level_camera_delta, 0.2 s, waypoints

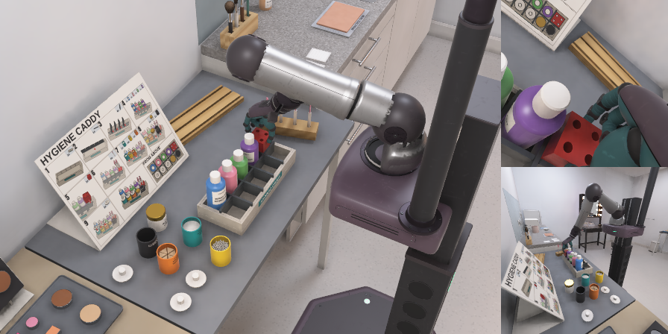R 21 1261 1384, 0 100 -1, -87 1 49, 32, tips 15 15 124, 15 78 125, 6 45 63, -10 42 56, -22 42 51. Base. Camera 1357, 0 71 71, 100 0 0

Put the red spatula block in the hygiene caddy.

R500506500500500500485t501515498i501485498m500500500r500500500l501500500 B500500500
